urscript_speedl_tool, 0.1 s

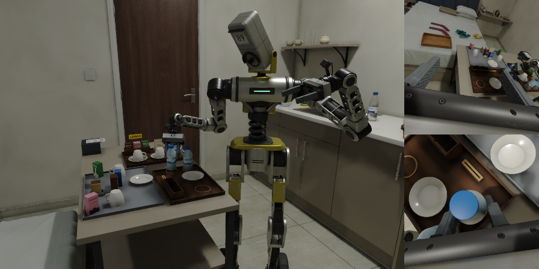R -163 491 1364, -9 82 -57, -99 -1 15, 47. L 326 141 1028, -95 29 -11, -14 -7 99, 110. Base. Camera 587, 0 26 96, 100 1 0

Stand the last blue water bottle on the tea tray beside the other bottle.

speedl(in_tool([-0.021, 0.000, 0.030, 0.00, 0.00, 0.00]), a=5) # right
rq_move(153) # right
speedl(in_tool([0.000, 0.000, 0.000, 0.00, 0.00, 0.00]), a=5) # left
rq_move(0) # left
set_base([0.000, 0.000, 0.00])
